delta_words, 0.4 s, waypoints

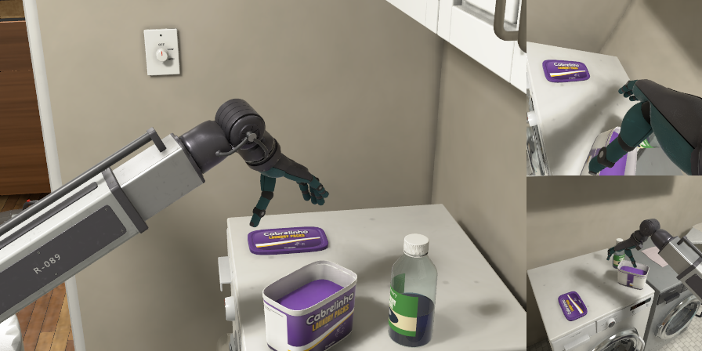R 24 600 1226, -1 100 -2, 75 2 66, 93, tips 15 -23 117, 21 116 111, 4 120 113, -13 120 110, -29 114 88. Camera 806, -1 39 92, 100 2 0

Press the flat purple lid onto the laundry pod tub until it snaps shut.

R left 1 down 50 away 83 ccw 17t500498498i500501500m500499501l500501499
